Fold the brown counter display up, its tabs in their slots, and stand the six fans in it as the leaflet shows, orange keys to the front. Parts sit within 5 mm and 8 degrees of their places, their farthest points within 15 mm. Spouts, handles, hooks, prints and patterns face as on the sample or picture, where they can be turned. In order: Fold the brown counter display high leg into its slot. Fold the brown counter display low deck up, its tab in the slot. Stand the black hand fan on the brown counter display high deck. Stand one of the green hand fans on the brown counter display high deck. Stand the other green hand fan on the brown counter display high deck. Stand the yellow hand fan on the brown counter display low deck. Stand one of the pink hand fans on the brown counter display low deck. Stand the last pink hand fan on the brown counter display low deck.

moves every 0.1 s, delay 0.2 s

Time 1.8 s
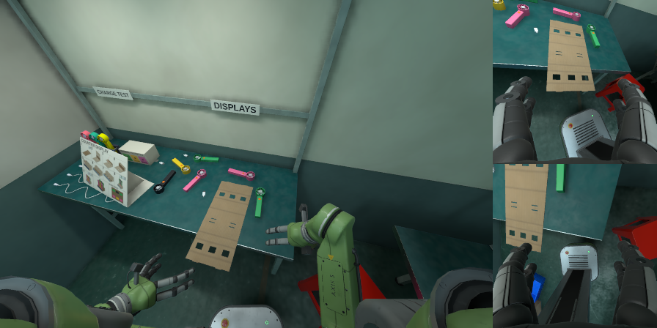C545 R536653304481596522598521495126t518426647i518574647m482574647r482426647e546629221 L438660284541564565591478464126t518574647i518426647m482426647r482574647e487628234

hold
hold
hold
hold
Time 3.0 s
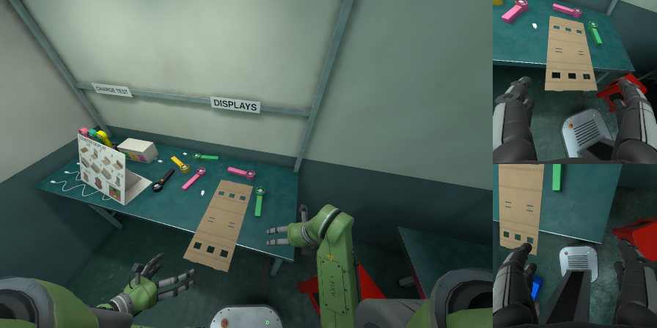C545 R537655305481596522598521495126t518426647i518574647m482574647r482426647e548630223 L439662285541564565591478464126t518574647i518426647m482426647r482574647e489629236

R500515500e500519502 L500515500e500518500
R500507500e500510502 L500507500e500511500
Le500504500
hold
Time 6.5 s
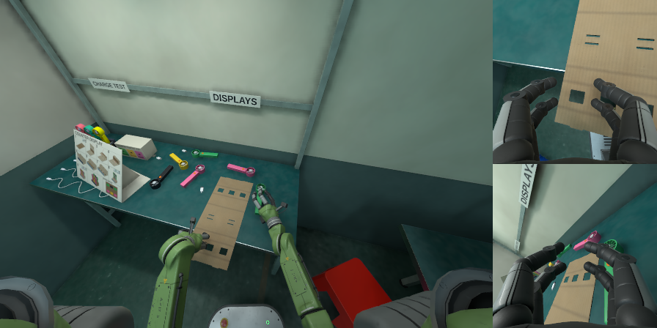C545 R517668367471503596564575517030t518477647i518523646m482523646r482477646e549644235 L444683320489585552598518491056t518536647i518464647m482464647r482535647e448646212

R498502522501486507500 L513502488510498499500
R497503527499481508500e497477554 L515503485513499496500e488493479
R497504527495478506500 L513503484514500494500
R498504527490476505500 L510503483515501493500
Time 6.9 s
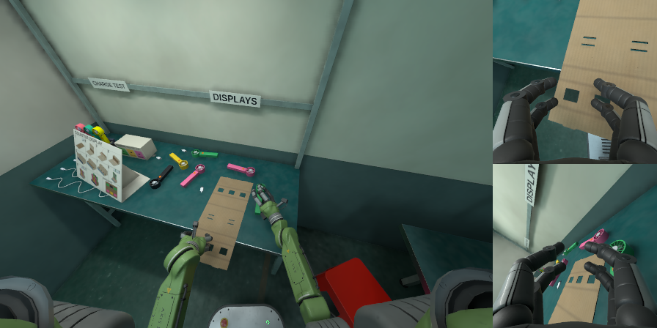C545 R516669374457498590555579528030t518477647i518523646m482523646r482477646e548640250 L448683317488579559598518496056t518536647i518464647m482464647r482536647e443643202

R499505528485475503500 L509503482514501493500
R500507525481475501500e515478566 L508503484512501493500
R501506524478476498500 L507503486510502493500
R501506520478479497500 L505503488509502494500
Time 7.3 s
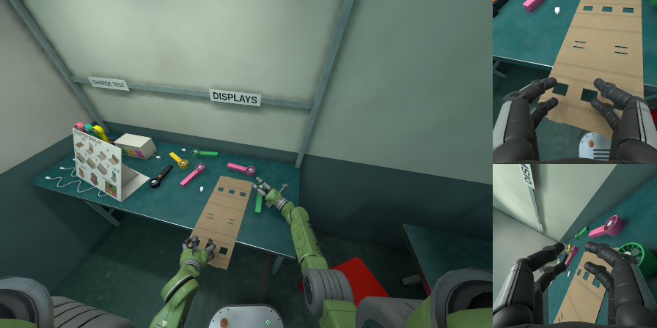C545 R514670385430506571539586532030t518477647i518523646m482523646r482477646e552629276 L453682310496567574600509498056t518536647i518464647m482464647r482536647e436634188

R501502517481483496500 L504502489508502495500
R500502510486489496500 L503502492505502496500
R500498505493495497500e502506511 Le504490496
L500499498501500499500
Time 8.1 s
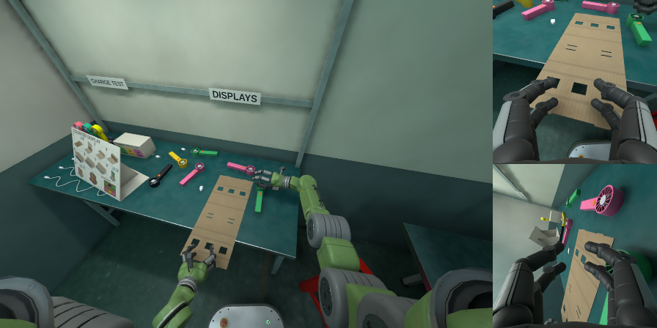C545 R514671393413528541536592514030t518477647i518523646m482523646r482477646e558620298 L455682305504558582600500495056t518536647i518464647m482464647r482536647e436628181

Le497494502
Le497494502
Le497494502
Le497494502
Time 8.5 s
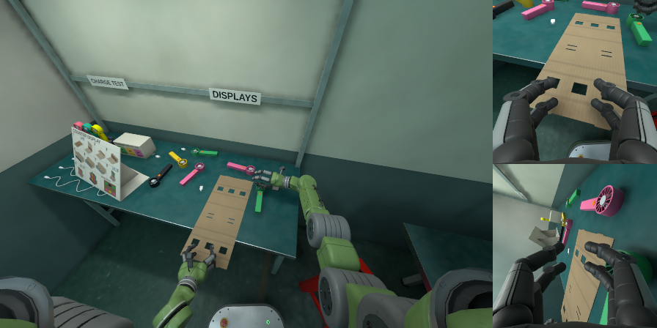C545 R514671393413528541536592514030t518477647i518523646m482523646r482477646e557620298 L455682305504558582600500495056t518536647i518464647m482464647r482536647e436628181

Le497494502
R499499499 Le498494502
hold
hold
L500506499
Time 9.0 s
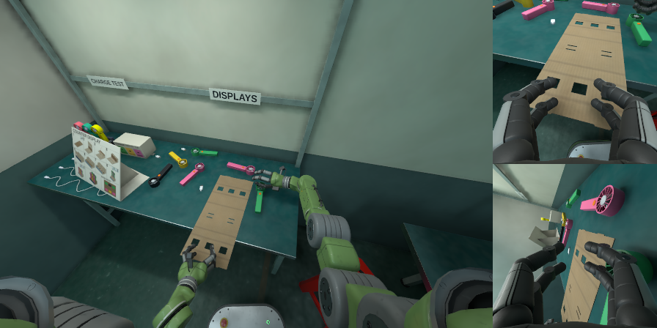C545 R514671393413528541536592514030t518477647i518523646m482523646r482477646e557620298 L455682305504558582600500495056t518536647i518464647m482464647r482536647e436628181

L501512499
L501515499
L501514500
L500513500
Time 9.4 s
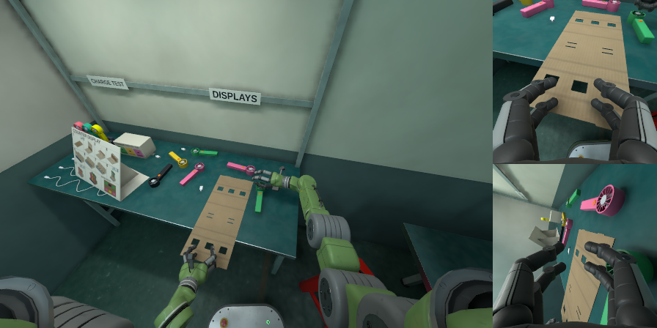C545 R514671393413528541536592514030t518477647i518523646m482523646r482477646e557620298 L455686305504557582600500495056t518536647i518464647m482464647r482536647e435629182

L500511499
L500511499
L500510500501500501500
L500509500
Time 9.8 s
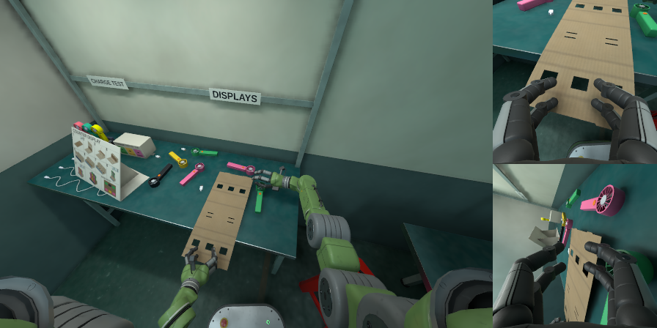C545 R514671393413528541536592514030t518477647i518523646m482523646r482477646e557620298 L455691306504557582600500495056t518536647i518464647m482464647r482536647e436630183

L500508499500500500500
L500505499
hold
hold
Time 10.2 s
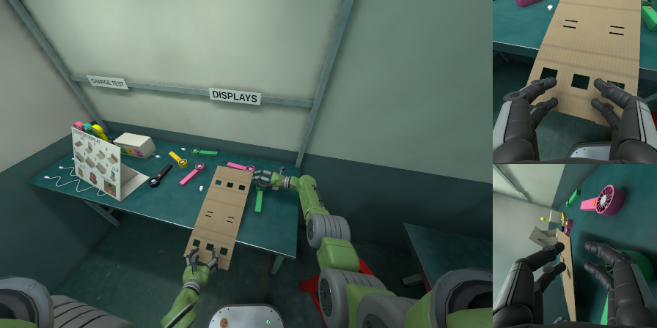C545 R514671393413528541536592514030t518477647i518523646m482523646r482477646e557620298 L455694306504557582600500496056t518536647i518464647m482464647r482536647e435631184

Lr500501500
hold
L500499499
hold
hold
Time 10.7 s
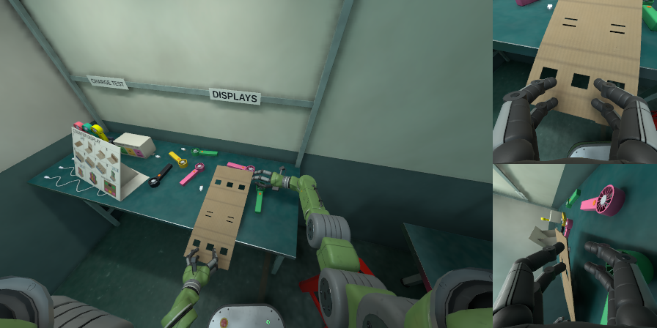C545 R514671393413528541536592514030t518477647i518523646m482523646r482477646e557620298 L455694306504557582600500495056t518536647i518464647m482464647r482536647e435631184

hold
R502497499502500500500t500503499i500497499m500497499r500503499
R502495499503500500500t500508498i500489497m500489497r500511497e500505495
R499495500t500503499i500497499m500497499r500503499e499506495
R493497501t500508498i500489497m500489497r500511497e496506498 Le500501500
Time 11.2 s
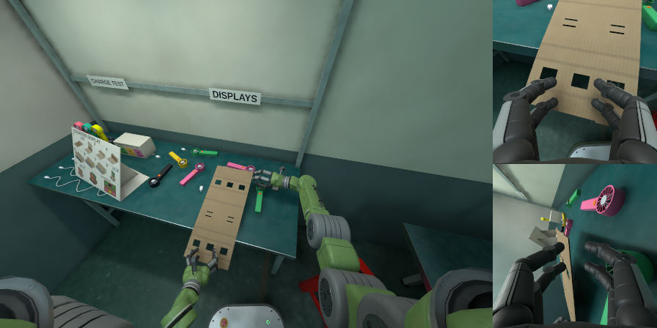C545 R514671393413527542536592516027t518478646i518522646m482522646r482478646e558621297 L455694306504557582600500495056t518536647i518464647m482464647r482536647e435631184

R486498503t500497501i500505502m500505502r500495502
R481499504i500505502m500505502r500495502
R481500504 L499500499
R483499503
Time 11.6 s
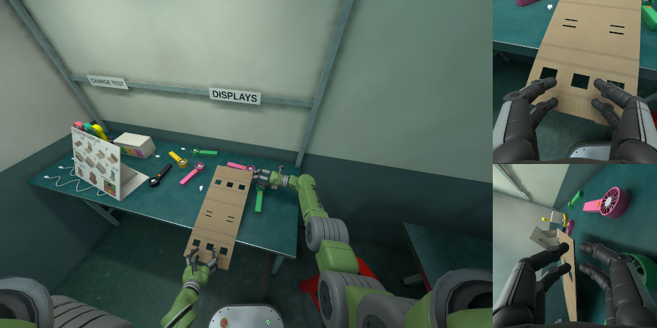C545 R510669394413527542536592517017t518483645i518516645m482516645r482484645e555622298 L455694306504557582600500495056t518536647i518464647m482464647r482536647e435631184

R490499502
Rt500502500i500497500m500497500r500503500
R500499499t500504500i500495500m500495500r500505500 Lr500499500
Rt500504500
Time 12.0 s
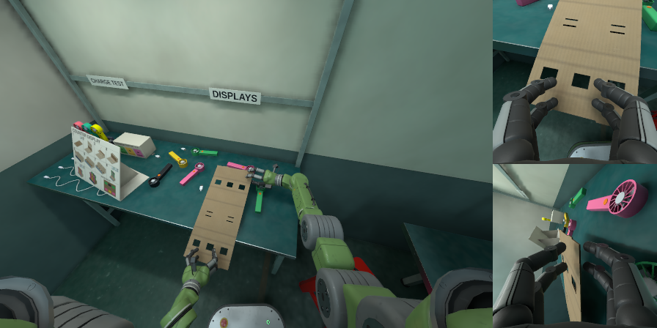C545 R505669395413527542536592516025t518480646i518521647m482521647r482479647e553621299 L455694306504557582600500496056t518536647i518464647m482464647r482537647e436631184

Rt500504500i500495500m500495500r500505500
Rt500504500i500495500m500495500r500505500
Rt500504500i500495500m500495500r500505500
Rt500504500i500495500m500495500r500505500
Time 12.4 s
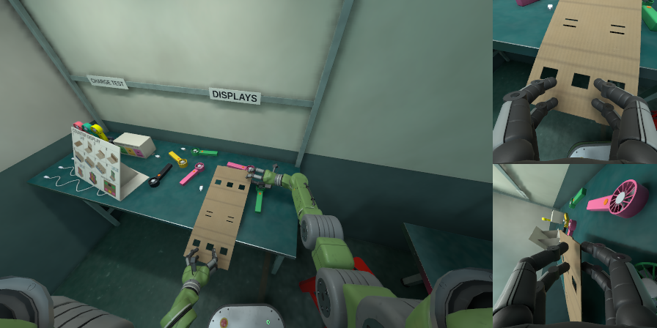C545 R505669395413527542536592516015t518485646i518515647m482515647r482485647e553622298 L455694306504557582600500496056t518536647i518464647m482464647r482536647e436631184

Rt500504500i500495500m500495500r500505500
Rt500504500i500495500m500495500r500505500
Rt500504500i500495500m500495500r500505500
Rt500504500i500495500m500495500r500501500
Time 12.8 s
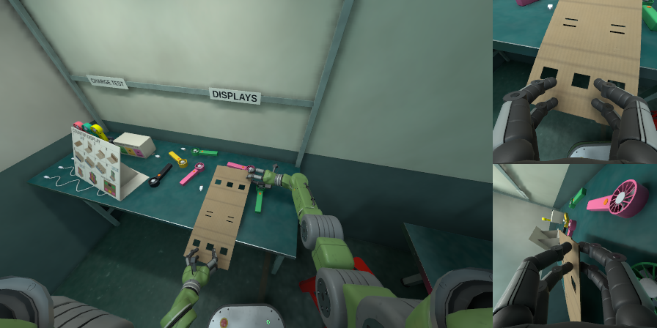C545 R505669395413527542536592516004t518490646i518510647m482510647r482490647e553622298 L455694306504557582600500495056t518536647i518464647m482464647r482536647e436631184

Rt500501500i500498499m500498499r500502499
Rt500512494i500481490m500481490r500520490
Rt500524485i500465476m500466476r500536476
Rt500531478i500456464m500457464r500545464 L501498500
Rm500457465 L501493502
Rt500528481r500542467 L502488504
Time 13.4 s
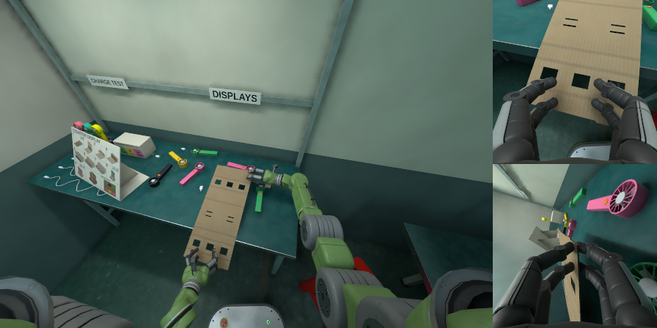C545 R505669395413527542536592516000t518494645i518506646m482506646r482494646e553622298 L455694306504557582600500496056t518536647i518464647m482464647r482536647e436631184

R501498500 L502484507
R501498501 L504481512
R501497501 L506482520
R500497502 L509484529
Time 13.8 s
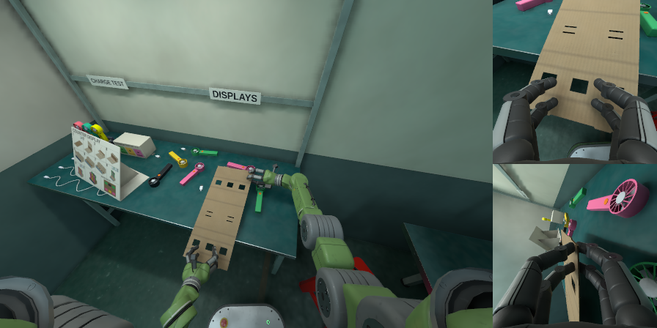C545 R505669395413527542536592516000t518495645i518506646m482506646r482494646e553621299 L456689308504557582600500496056t518536647i518464647m482464647r482536647e435632185

R500496502501500500500 L511487538
R501496502 L512488544
R501497502 L513489546
R501497502501500500500 L512491543
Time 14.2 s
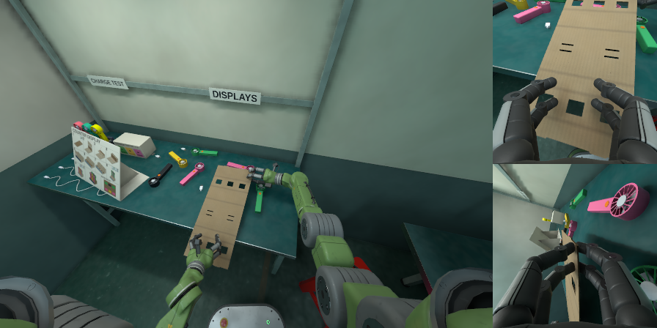C545 R505668396413527542536592517000t518495645i518506646m482506646r482494646e554621300 L460682322504557582600500496056t518536647i518464647m482464647r482536647e438641198

R500499500503500499500 L510496533
R500500498506500498500 L507501522
R499501497508500498500 L503507510
R499503496509500498500 L500510502
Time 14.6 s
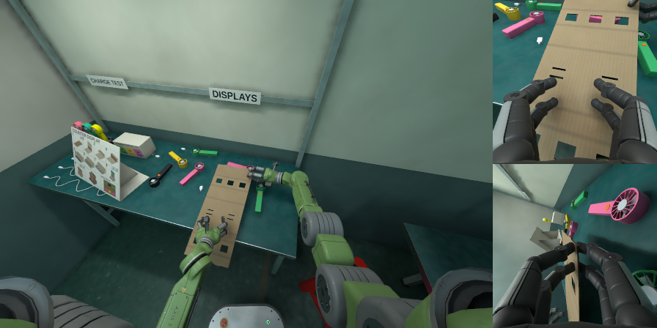C545 R505668397413526543537591520000t518495645i518506646m482506646r482494646e553621299 L464680337504557582600500496056t518536647i518464647m482464647r482536647e442647212

R499504496509501497500 L500512499
R499505497509501497500 L500513498
R498505497509500497500 L500514498r500501500
R499504497509500497500 L499515498
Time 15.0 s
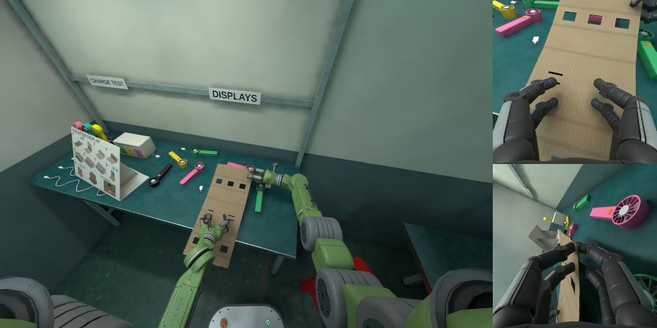C545 R505669396414524546540586530000t518495645i518506646m482507646r482495646e553625296 L465684340504557582600500496056t518536647i518464647m482464647r482535646e442648214

R499503498508500498500 L498515498r500502501
R499502500506501498500 L498516497
R499501501504501499500 L498516497
R500499502 Lm500499501r500502501
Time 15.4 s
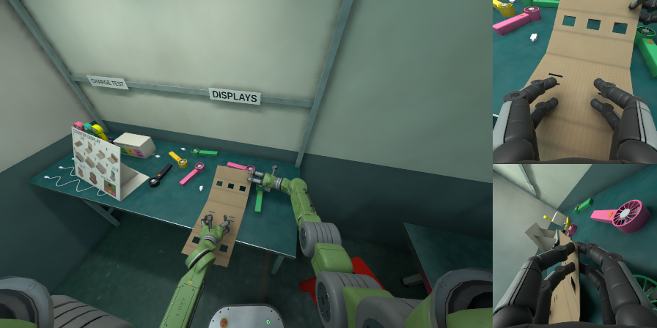C545 R505671396415520548542581541000t518495645i518506646m482506646r482494646e552627296 L465686341504556583600500495056t518536647i518464647m482465646r482535646e442648215

Lm500499501
Rt500527482i500457464m500457464r500541468
R500498501501500499500 Lr500503502
R499492496509500497500 Lm500498502
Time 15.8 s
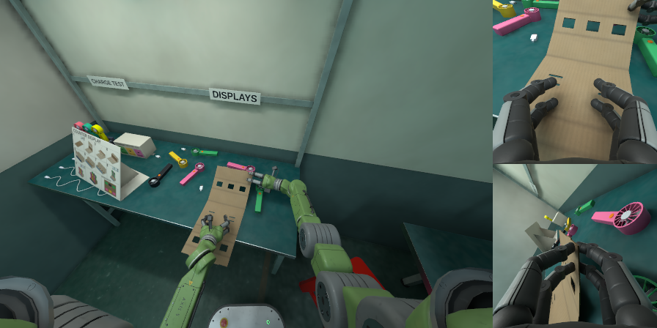C545 R505671396415519549543579543000t518495645i518506646m482506646r482494646e552627296 L465686341504555583600500495056t518536647i518464647m482465646r482535646e442648215

R497485489518500496500
R496480482527499495500 L498515497
R495479478532497494500 Lr500504502
R494481475533497493500
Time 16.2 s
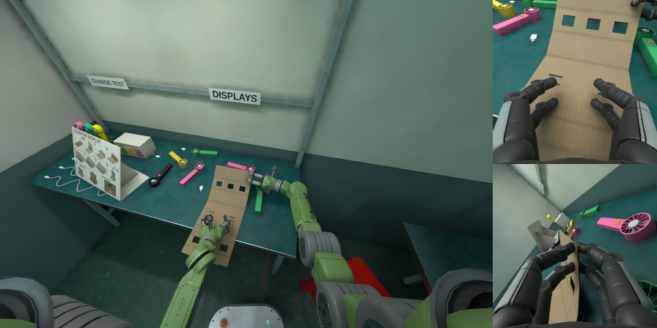C545 R504666392415512552546565560000t518495645i518506646m482506646r482494646e551633287 L465686341504555583600500495056t518536647i518464647m482465646r482535647e442648215

R493483474534497492500 Lm500497501
R493486473534496492500
R493489472534496492500 Lr500505501
R493492471534496491500
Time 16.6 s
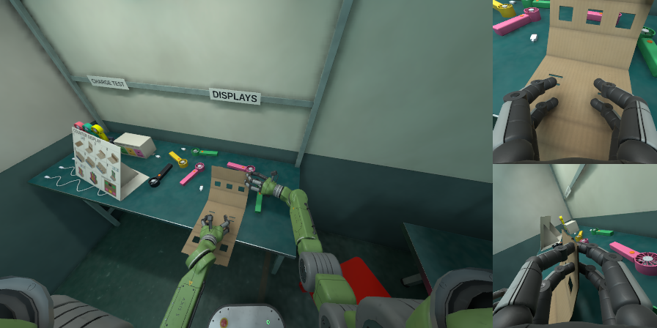C545 R501657381414497550548524584000t518495645i518506646m482506646r482494646e550639276 L465686341504555583600500495056t518536647i518464647m482465647r482535647e442648215

R492495470534495491500
R492498470533495490500 Lr500506501
R493501471533495489500 Lm500496501
R493504472533494488500
